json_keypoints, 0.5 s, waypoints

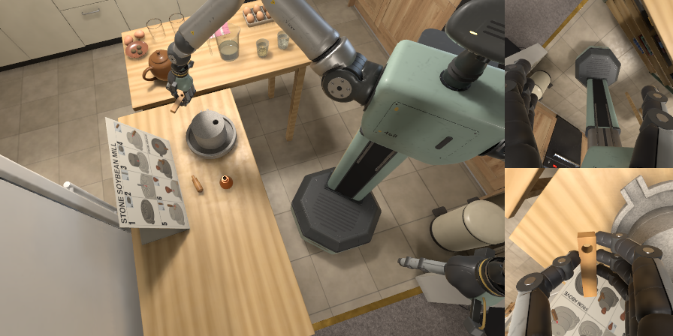R 190 -817 176, 12 -22 -97, -17 96 -23, 15, tips 0 -18 144, 23 15 146, 0 15 146, -23 14 146. L 465 137 420, 0 0 -100, 0 -100 0, 126, tips 0 76 145, 23 -74 147, 0 -74 147, -23 -74 147. Base. Camera 663 -187 1065, -34 -22 -91, -48 88 -4
{"right": {"points": [175.1, -791.4, 292.3, 192.5, -833.9, 180.0, 186.7, -800.7, 171.9], "thumb": [0.0, -17.8, 144.2], "index": [23.0, 15.2, 146.4], "middle": [0.0, 14.6, 146.1], "ring": [-23.0, 13.7, 146.4]}, "left": {"points": [465.4, 136.7, 539.7, 465.1, 63.9, 419.6, 465.1, 210.0, 419.9], "thumb": [0.0, 75.7, 144.9], "index": [23.0, -74.0, 146.6], "middle": [0.0, -74.0, 146.6], "ring": [-23.0, -74.0, 146.6]}, "base": [0.0, 0.0, 0.000]}

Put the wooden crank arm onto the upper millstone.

{"right": {"points": [221.9, -779.4, 310.2, 248.8, -815.9, 198.6, 235.1, -801.9, 192.7], "thumb": [0.0, -0.5, 137.1], "index": [23.0, 5.4, 143.1], "middle": [0.0, 6.1, 143.3], "ring": [-23.0, 3.8, 142.4]}, "left": {"points": [465.6, 136.6, 539.7, 465.2, 63.8, 419.5, 465.2, 209.9, 419.8]}, "base": [0.0, -0.2, 0.000]}
